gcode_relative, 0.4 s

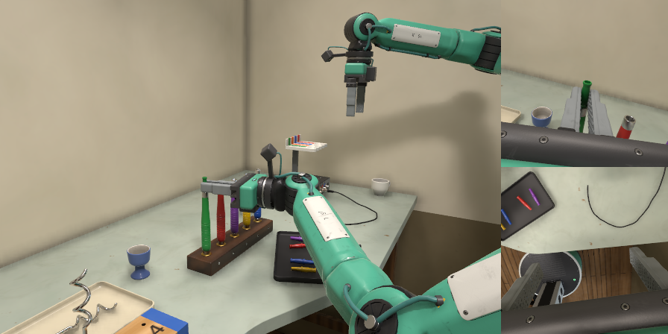R 561 -423 1145, 0 0 -100, 0 -100 0, 110. L 795 -48 998, 99 13 -1, 13 -99 0, 10. Camera 356 640 1239, 43 -87 -24, -90 -44 1

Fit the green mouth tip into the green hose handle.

T1 G91 G1 X0.1 Y0.2 Z0.0
T2 G91 G1 X0.0 Y0.2 Z-0.1 A0.0 B-0.3 C0.1 S36.0
